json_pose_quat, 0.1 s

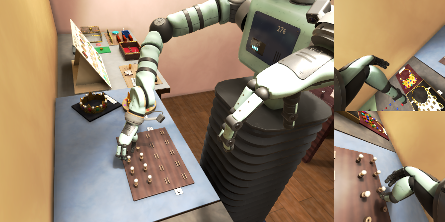R 522 0 52, 0 0 -100, 79 61 0, 26, tips 12 20 104, 20 59 106, 5 59 105. L 420 374 461, 0 0 -100, -100 0 0, 81, tips 13 10 103, 18 -89 104, 3 -90 105. Base. Camera 615 534 651, -31 -73 -61, -94 34 6
{"right": {"position": [0.522, 0.000, 0.052], "rotation": [0.003, -0.443, -0.896, 0.000], "gripper": 0.026, "thumb": [0.012, 0.020, 0.104], "index": [0.020, 0.059, 0.106], "middle": [0.005, 0.059, 0.105]}, "left": {"position": [0.420, 0.374, 0.461], "rotation": [0.000, 0.707, -0.707, 0.001], "gripper": 0.081, "thumb": [0.013, 0.010, 0.103], "index": [0.018, -0.089, 0.104], "middle": [0.003, -0.090, 0.105]}, "base": [0.000, 0.000, 0.000]}

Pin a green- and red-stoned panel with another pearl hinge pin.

{"right": {"position": [0.523, 0.000, 0.048], "rotation": [0.001, -0.444, -0.896, -0.002], "gripper": 0.027, "thumb": [0.012, 0.021, 0.104]}, "left": {"position": [0.420, 0.373, 0.462]}}
